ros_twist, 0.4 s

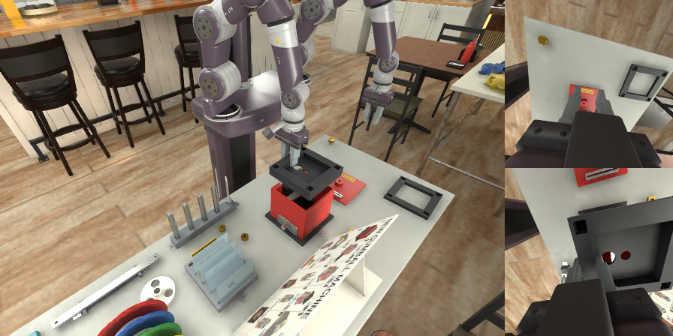R 297 -113 236, 0 0 -100, 100 -1 0, 27. L 354 312 235, 0 0 -100, 100 5 0, 30. Base. Camera 722 -656 772, -57 51 -64, 68 73 -2

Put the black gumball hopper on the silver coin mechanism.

right_twist: {linear: {x: -0.001, y: 0.001, z: -0.072}, angular: {x: 0.00, y: 0.00, z: 0.00}}
right_gripper: {position: 0.017}
left_twist: {linear: {x: 0.000, y: 0.000, z: 0.000}, angular: {x: 0.00, y: 0.00, z: 0.00}}
left_gripper: {position: 0.030}
cmd_vel: {linear: {x: 0.000, y: 0.000}, angular: {z: 0.000}}
